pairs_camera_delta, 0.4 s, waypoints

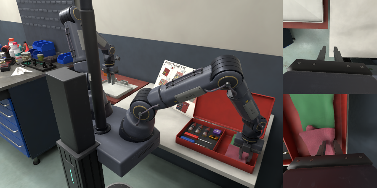R 482 297 973, 9 84 53, 81 25 -53, 26. L -205 -81 1422, 2 90 45, 77 27 -58, 26. Base. Camera 741, -2 -89 -45

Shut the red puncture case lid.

R: position x=+0 y=-59 z=-19 rotation rx=-0.2 ry=+2.8 rz=+1.9 | L: position x=+0 y=+0 z=+0 | base forward=+0 left=+0 turn_left=+0.0
